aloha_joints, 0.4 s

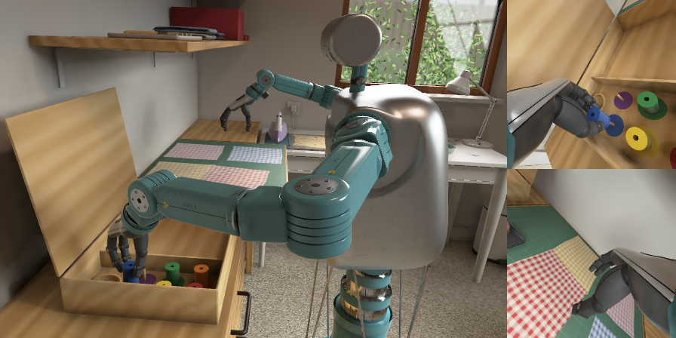R joints 72 82 -48 103 85 -67 7, 514 -437 193, 0 0 -100, 97 22 0, 73, tips 15 3 125, 21 91 125, 4 91 125. L joints 76 80 -71 101 87 -48 -5, 522 406 86, 0 0 -100, -91 41 0, 23, tips 16 -27 124, 24 -65 126, 6 -65 125. Torso joints 238. Base. Camera 162 1010 532, 18 -93 -32, -98 -20 4
[1.319, 1.393, -1.247, 1.759, 1.525, -0.833, -0.084, 0.24, 0.016, -0.027, 0.124, 0.024, -0.065, 0.126, 0.006, -0.065, 0.125, 1.251, 1.437, -0.837, 1.798, 1.486, -1.167, 0.115, 0.76, 0.015, 0.003, 0.125, 0.021, 0.091, 0.125, 0.004, 0.091, 0.125, 0.238, 0.000, 0.000, 0.000]

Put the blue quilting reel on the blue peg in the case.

[1.332, 1.394, -1.272, 1.763, 1.519, -0.820, -0.077, 0.08, 0.018, -0.042, 0.120, 0.022, -0.054, 0.123, 0.006, -0.060, 0.123, 1.248, 1.437, -0.838, 1.798, 1.485, -1.164, 0.115, 0.76, 0.015, 0.004, 0.125, 0.021, 0.091, 0.125, 0.004, 0.091, 0.125, 0.239, 0.000, 0.000, 0.000]
